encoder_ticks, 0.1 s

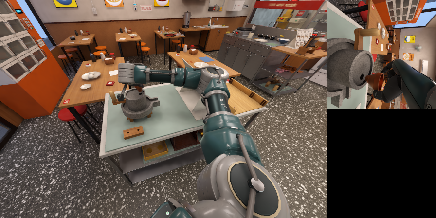R joints 93 56 -89 103 37 -81 20, 634 -325 1047, 17 -71 -69, 97 24 -1, 32, tips 16 14 124, 16 77 126, 6 45 62, -10 43 56, -22 42 51. Torso joints 665. Base. Head -42 44. Camera 115 -60 1390, 53 -48 -70, -67 -74 0
3111,2689,1030,3218,2470,1130,2272,32,16,14,124,16,77,126,6,45,62,-10,43,56,-22,42,51,665,0,0,2048,1569,2548

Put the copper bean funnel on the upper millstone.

3102,2688,1028,3218,2462,1133,2279,17,16,33,122,17,59,123,6,45,62,-10,42,56,-21,41,51,665,0,0,2048,1570,2548
